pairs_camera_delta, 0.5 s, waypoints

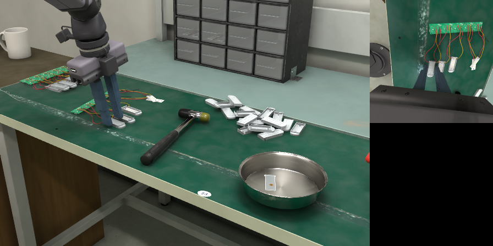R -170 -15 1037, 13 83 54, 63 -49 60, 24. Camera 443, 0 -91 -42

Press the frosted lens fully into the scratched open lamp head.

position x=+0 y=-3 z=-2
